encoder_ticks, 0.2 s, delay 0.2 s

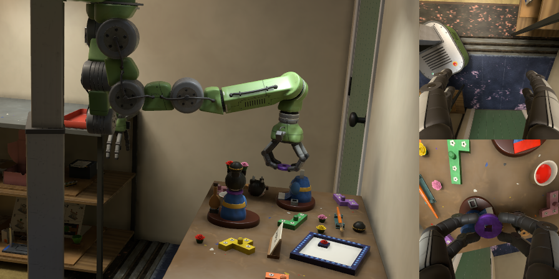R joints 13 11 72 22 134 131 -21, 584 -301 916, -1 1 -100, -77 63 1, 30, tips 18 -24 130, 18 22 130, -18 21 130, -18 -23 130. L joints 72 -28 31 105 52 -137 -134, 174 461 774, 0 0 -100, 42 91 0, 126, tips 18 74 147, 18 -74 147, -18 -74 147, -18 74 147. Torso joints 697. Base. Camera -90 -1779 1385, 27 93 -23, 96 -27 6
2200,2170,2862,2294,3570,3536,1806,30,18,-24,130,18,22,130,-18,21,130,-18,-23,130,2865,1733,2398,3244,2645,484,519,126,18,74,147,18,-74,147,-18,-74,147,-18,74,147,697,0,0,2048

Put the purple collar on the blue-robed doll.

2182,2407,2653,2249,3592,3504,1615,15,18,-23,130,18,19,129,-18,18,129,-18,-18,128,2867,1717,2428,3234,2649,479,521,126,18,74,147,18,-74,147,-18,-74,147,-18,74,147,693,0,0,2048
